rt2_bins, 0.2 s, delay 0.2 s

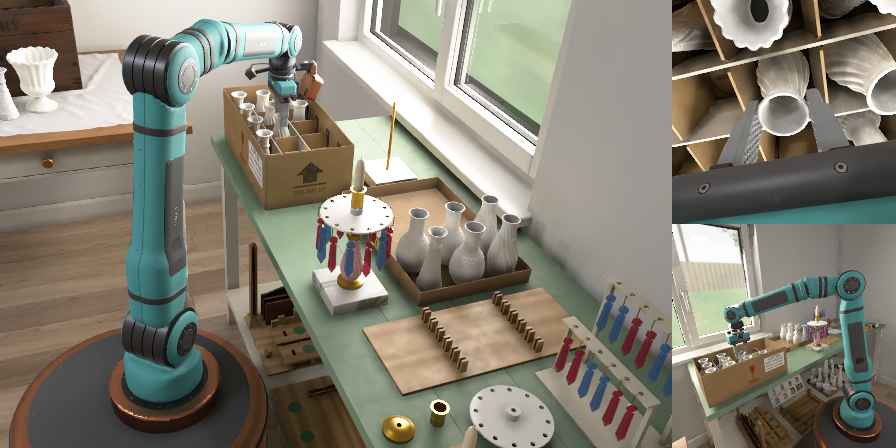R 566 375 149, 0 0 -100, 18 98 0, 41. Base. Camera -269 -1169 962, 47 69 -55, 85 -53 6

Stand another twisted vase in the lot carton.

0 128 128 128 127 128 129 183 128 128 128
